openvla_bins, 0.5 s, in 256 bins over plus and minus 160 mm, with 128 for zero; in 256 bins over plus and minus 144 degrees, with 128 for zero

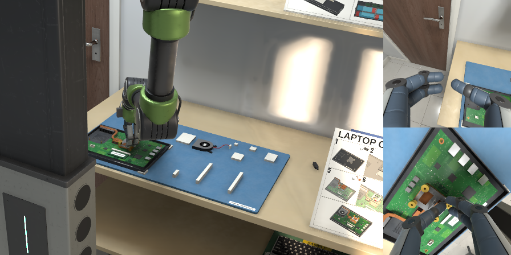R -211 51 1897, -5 90 43, 38 42 -83, 1, tips 0 -10 146, 12 6 146, -12 9 147. L -459 -254 1890, 11 28 95, 97 19 -17, 12, tips 0 15 129, 12 -14 130, -12 -14 131. Base. Camera 1854, 7 -88 -47

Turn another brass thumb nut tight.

127 127 126 131 90 108 21 128 122 129 128 133 128 128 134 129 128 128 128 128 128 128 25 128 128 128 128 128 128 128 128 128 128 128 128
